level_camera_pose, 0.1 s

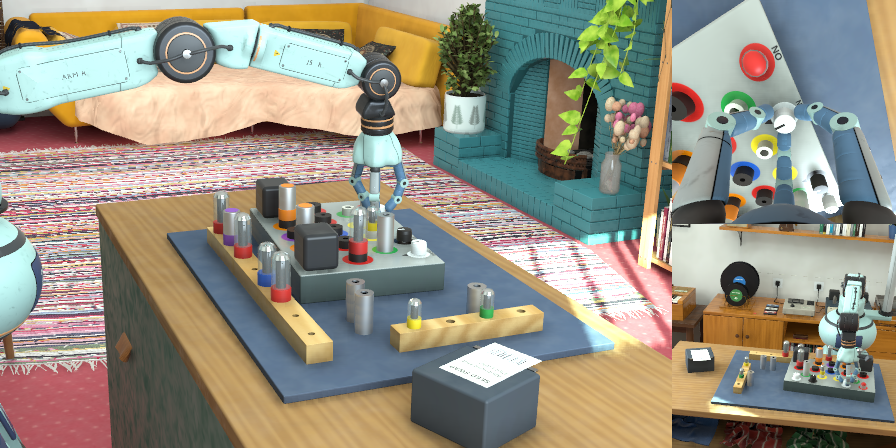R 87 562 1853, 4 99 11, 79 4 -62, 29, tips 0 -22 146, 19 11 146, -21 12 146. Base. Camera 646, 0 31 95, 100 -1 0
R522641713504599511579504438029t500500500i500500500m500500500 B500500500

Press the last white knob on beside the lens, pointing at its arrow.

R522640713504599511579504438037t500495500i504502500m497502500
